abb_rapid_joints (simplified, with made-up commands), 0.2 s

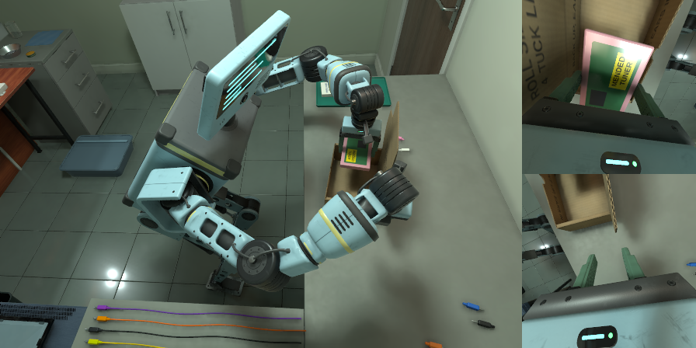R joints 139 37 -74 71 -72 101 -46, 614 -221 191, 2 36 -93, 100 -7 0, 45. L joints 143 17 -88 78 -76 100 -31, 567 63 125, 0 1 -100, -100 7 1, 91. Torso joints 247. Base. Camera 478 -726 927, -19 62 -76, 98 19 -9
T_ROB_R: MoveAbsJ [139.0,37.1,-73.9,70.5,-71.8,101.5,-45.5], v10, fine, tool0;
T_ROB_R: g_MoveTo 45.3;
T_ROB_L: MoveAbsJ [143.0,16.6,-88.4,78.2,-75.7,99.7,-31.2], v10, fine, tool0;
T_ROB_L: g_MoveTo 91.2;
Set_torso [247.4];
Set_base [0.0,0.0,0.0];

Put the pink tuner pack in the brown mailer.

T_ROB_R: MoveAbsJ [139.6,34.4,-74.3,64.7,-72.9,102.3,-48.7], v150, fine, tool0;
T_ROB_L: MoveAbsJ [141.6,10.7,-88.7,74.6,-76.7,98.0,-29.2], v300, fine, tool0;
T_ROB_L: g_MoveTo 88.8;
Set_base [-0.1,0.0,0.0];
